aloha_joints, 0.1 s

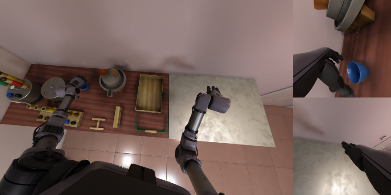R joints 11 0 111 -18 -89 25, 504 -320 1088, 0 0 -100, 87 -49 0, 29, tips 55 104 74, 30 143 97, 5 154 102, -20 143 101, -44 120 89. L joints -2 44 65 51 -22 -53, 436 688 917, 19 53 -82, -94 34 0, 89, tips 15 5 124, 25 -99 125, 5 -99 125, -15 -99 122, -39 -97 106. Torso joints 718. Base. Camera 210 13 1722, 30 8 -95, 26 -97 0
[-0.033, 0.771, 1.132, 0.882, -0.379, -0.917, 0.93, 0.015, 0.005, 0.124, 0.025, -0.099, 0.125, 0.005, -0.099, 0.125, -0.015, -0.099, 0.122, -0.039, -0.097, 0.106, 0.197, -0.006, 1.932, -0.307, -1.547, 0.431, 0.31, 0.055, 0.104, 0.074, 0.030, 0.143, 0.097, 0.005, 0.154, 0.102, -0.020, 0.143, 0.101, -0.044, 0.120, 0.089, 0.718, 0.000, 0.000, 0.000]

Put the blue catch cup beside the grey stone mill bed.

[-0.018, 0.753, 1.107, 0.872, -0.366, -0.935, 0.93, 0.015, 0.005, 0.124, 0.025, -0.099, 0.125, 0.005, -0.100, 0.125, -0.015, -0.099, 0.122, -0.038, -0.097, 0.106, 0.197, -0.006, 1.933, -0.306, -1.547, 0.431, 0.30, 0.055, 0.104, 0.074, 0.030, 0.143, 0.097, 0.005, 0.153, 0.102, -0.020, 0.145, 0.097, -0.044, 0.122, 0.085, 0.718, 0.000, 0.000, 0.000]
